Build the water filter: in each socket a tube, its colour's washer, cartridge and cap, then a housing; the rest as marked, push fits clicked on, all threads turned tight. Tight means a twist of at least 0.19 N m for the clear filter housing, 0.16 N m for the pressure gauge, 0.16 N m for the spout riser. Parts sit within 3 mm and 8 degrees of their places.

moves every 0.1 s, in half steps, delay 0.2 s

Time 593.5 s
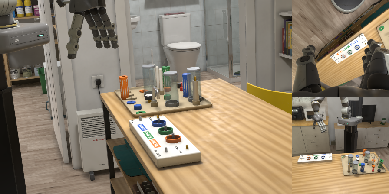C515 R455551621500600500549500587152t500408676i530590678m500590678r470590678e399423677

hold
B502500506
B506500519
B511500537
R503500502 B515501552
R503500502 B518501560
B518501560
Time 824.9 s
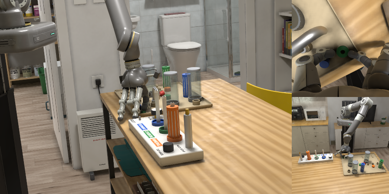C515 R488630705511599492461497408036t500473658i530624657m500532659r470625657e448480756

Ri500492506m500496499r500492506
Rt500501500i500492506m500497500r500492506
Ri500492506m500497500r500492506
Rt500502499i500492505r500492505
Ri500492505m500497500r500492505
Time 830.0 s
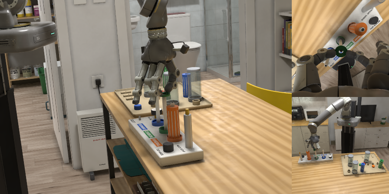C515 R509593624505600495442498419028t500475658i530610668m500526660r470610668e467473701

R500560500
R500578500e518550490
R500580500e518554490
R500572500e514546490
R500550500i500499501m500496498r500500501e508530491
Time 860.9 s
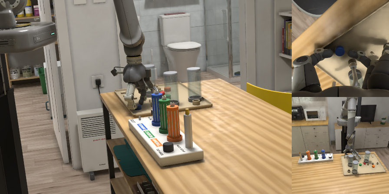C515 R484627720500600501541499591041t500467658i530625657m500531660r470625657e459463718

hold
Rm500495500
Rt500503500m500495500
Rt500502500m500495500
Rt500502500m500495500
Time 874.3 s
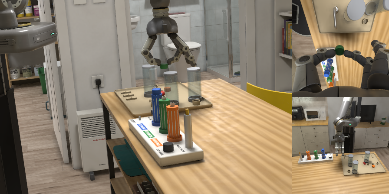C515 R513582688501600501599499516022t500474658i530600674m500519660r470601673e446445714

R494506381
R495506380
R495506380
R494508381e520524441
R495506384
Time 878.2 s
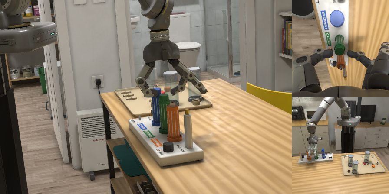C515 R510592623502600499599498515039t500467657i530622659m500530660r470622659e456458676

R502496566500508500500t500499500i500502498m500501500e499484549
R505502594500512500500i500503497e499484567
R507500613500516500500e496482576
R505502620500518500500
R505502623500520500500
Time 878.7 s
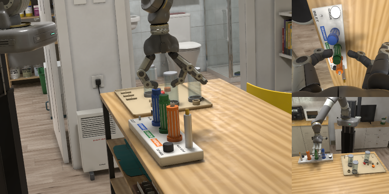C515 R511590643502600499600498505041t500467657i530622659m500531660r470624657e455453690

R507502624500522500500
R505502623502524501500
R505502620502526501500
R506502621502526501500e483506587
R507502624500526500500
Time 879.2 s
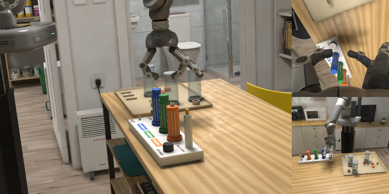C515 R512591677502600499598498483041t500467657i530622659m500531660r470624657e451450712

R506502626500528500500
R505502623502528501500
R506502621502528501500
R506502621500528500500
R505502623500528500500e471526577
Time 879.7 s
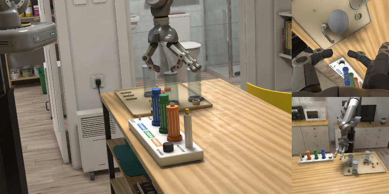C515 R514591712501600499590498457041t500467657i530622659m500531660r470624657e445454735

R504502622501528498500e471528574
R505502623501526498500e472532568
R506502621502526501500e473536563
R506506621502526501500
R506512621501524498500
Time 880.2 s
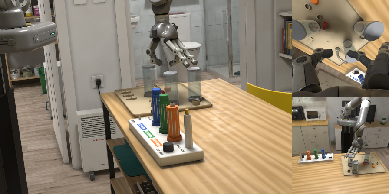C515 R515592746501600499576498435041t500467657i530622659m500531660r470624657e437462755

R506522619501522498500
R505536616501520498500
R506552604501518498500
R504570582503516499500
R502576556503514499500
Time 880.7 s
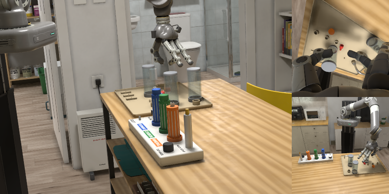C515 R517600778501600498560498420041t500467657i530622659m500531660r470624657e433478769

R502562525501510498500
R502540508e504534508
R503520499e502518504
R501510498
R501504498
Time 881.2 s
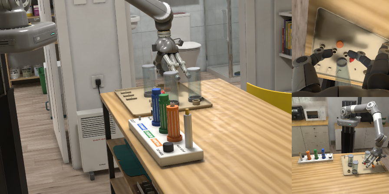C515 R517614786501600498554498416041t500467657i530622659m500531660r470624657e435492772

hold
hold
hold
hold
R498518499
R497536498
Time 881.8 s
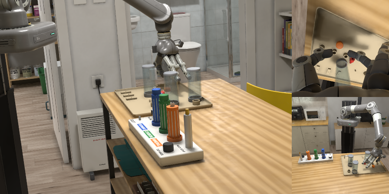C515 R517615786501600499554498416041t500467657i530622659m500531660r470624657e435492772

R498548496
R498546499
R500536500
R500524500
R500512500
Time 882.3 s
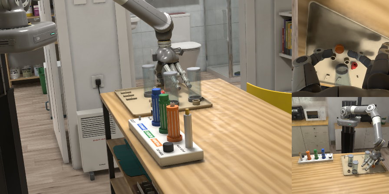C515 R517626786501600498554498416041t500467657i530622659m500531660r470624657e437499772

hold
hold
Rt500505501i500503497m500495500
Rt500506501
Rt500505500m500495500
Rt500504500i500503497m500495500
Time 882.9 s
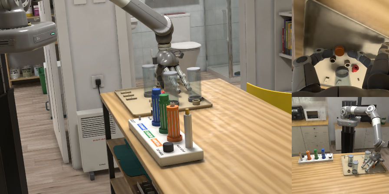C515 R517628786501600499554498416037t500469658i530622660m500529660r470624657e437500772

Rm500495500
Rt500503500m500495500
Rt500503500m500495500
Rt500499499m500499499
Rt500501498i500503498m500497498r500498502
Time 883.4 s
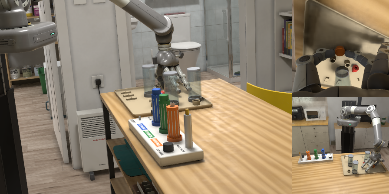C515 R517627786501600499554498416025t500474659i530621660m500521661r470624657e437500772

Rt500502498i500498501m500495497r500493506
Ri500494504r500493506
Rt500503499i500492506m500496499r500492506
Ri500492506r500492506
Ri500492505r500492506
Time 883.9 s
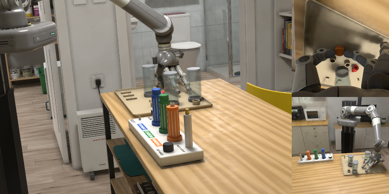C515 R517627786501600499554498416022t500474657i530616664m500519659r470617663e437500772

Ri500492505r500492505
R500498500t500503499i500492505m500496499r500492505
R500488500i500493504r500494504
R499472497i500494504m500496499r500494503
R499444497
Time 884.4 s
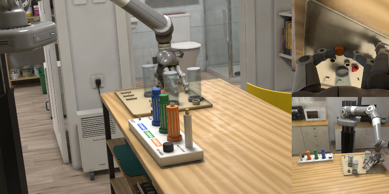C515 R517626786501600499554498416021t500475657i530604671m500519659r470605671e437499772

R500418493
R499396483t500504499r500499501e479428496
R499386468e478422490
R499390447499502502500
R499402425
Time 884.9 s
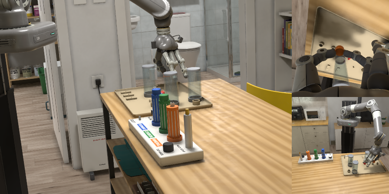C515 R517603782502600499554498416021t500475658i530601674m500519660r470601674e432482771

R500422405
R499442389
R499464377
R499482375e517466459
R499496375e523476458
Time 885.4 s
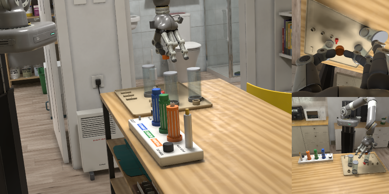C515 R517584755502600499553498415020t500475658i530601674m500519660r470601674e432462760

R499500375e528478454
R498502372e530482450
R498502372e532486447
R499502375e533488445
R499502375e535490444
